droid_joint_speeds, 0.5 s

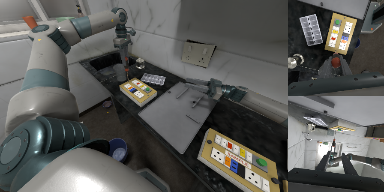R joints 82 27 -97 77 5 50 -107, 655 82 1037, -17 99 0, -99 -17 -1, 46. L joints 116 63 -105 84 -79 99 122, 604 519 1065, 0 0 -100, -98 -19 0, 30. Torso joints 660. Base. Camera 124 46 1388, 59 39 -71, 55 -84 0

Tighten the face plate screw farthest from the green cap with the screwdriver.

[0.00, 0.00, 0.00, 0.00, 0.00, 0.00, 0.00, 0.64, -0.05, 0.02, 0.08, 0.01, -0.03, 0.02, -2.00, 0.85, 0.000, 0.000, 0.000, 0.000]
